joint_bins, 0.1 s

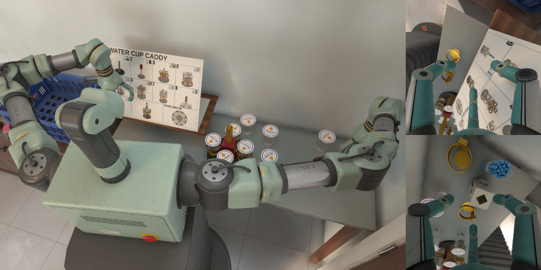R joints 80 81 -94 59 -111 93 -36, 368 -705 939, -1 1 -100, -97 26 1, 81, tips 0 -48 147, 42 25 147, -42 24 147. L joints 99 45 -99 106 -117 104 70, 485 228 1040, 0 0 -100, 73 68 0, 73, tips 0 45 147, 38 -22 146, -39 -22 147. Torso joints 428. Base. Camera -232 -266 1859, 56 13 -82, 12 -99 -7

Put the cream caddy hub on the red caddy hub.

127 128 128 127 129 127 128 146 128 128 128 128 128 128 128 128 128 128 128 128 128 128 128 128 132 128 128 128 128 128 128 128 128 128 128 128 128 128
